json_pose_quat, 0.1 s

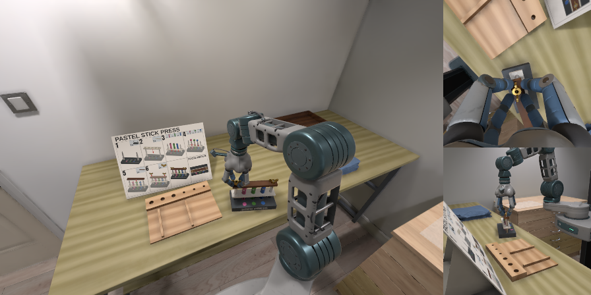R 497 -83 146, 0 0 -100, 27 -96 0, 27, tips 0 -23 157, 23 0 157, 0 23 158, -22 0 157. Base. Camera 23 136 724, 75 -24 -61, -31 -95 0
{"arm": {"position": [0.497, -0.083, 0.146], "rotation": [0.000, 0.991, 0.135, 0.001], "gripper": 0.027, "thumb": [0.000, -0.023, 0.157], "index": [0.023, 0.000, 0.157], "middle": [0.000, 0.023, 0.158], "ring": [-0.022, 0.000, 0.157]}, "base": [0.000, 0.000, 0.000]}

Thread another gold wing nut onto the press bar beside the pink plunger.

{"arm": {"position": [0.497, -0.085, 0.148], "rotation": [0.000, 0.991, 0.136, 0.001], "gripper": 0.058, "thumb": [0.000, -0.038, 0.157], "index": [0.037, 0.000, 0.157], "middle": [0.000, 0.037, 0.158], "ring": [-0.037, 0.000, 0.157]}}
